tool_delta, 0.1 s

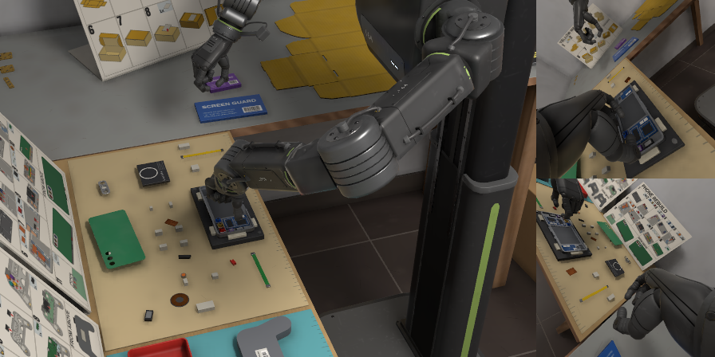R -121 956 1554, 0 100 0, -78 0 -63, 7, tips 15 25 91, 15 54 91, 6 36 62, -8 34 55, -18 33 50. L -70 1032 1239, 0 100 0, 34 0 -94, 19, tips 14 -17 91, 14 -61 91, 5 -37 62, -8 -34 55, -18 -33 50. Base. Camera 1084, 0 61 79, 100 0 0

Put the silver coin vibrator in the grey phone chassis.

R500500500500500500499m500500500r500500500l500500499 L489509502500500495493t500495500i500505500m500500500r500500500l500500499 B500500500
